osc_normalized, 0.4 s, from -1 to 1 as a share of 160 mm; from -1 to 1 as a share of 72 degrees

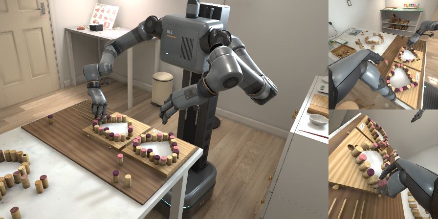R 537 -128 65, 25 3 -97, 21 97 9, 11, tips 16 27 124, 25 65 125, 6 45 63, -14 43 56. L 512 328 282, -36 -36 -86, -82 57 10, 96, tips 17 13 122, 29 -106 123, 6 -107 125, -18 -107 121. Base. Camera 1107 771 675, -67 -58 -47, -68 74 6

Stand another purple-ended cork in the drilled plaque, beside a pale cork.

[0.089, -0.102, 0.234, 0.000, -0.001, -0.056, 0.57, 0.005, -0.043, 0.001, 0.008, 0.044, 0.001, 0.000, -0.009, 0.057, -0.001, -0.012, 0.043, 0.000, 0.000, 0.000, 0.000, 0.000, 0.000, -1.00, 0.000, 0.000, 0.000, 0.000, 0.000, 0.000, 0.000, 0.000, 0.000, 0.000, 0.000, 0.000, 0.000, 0.000, 0.000]
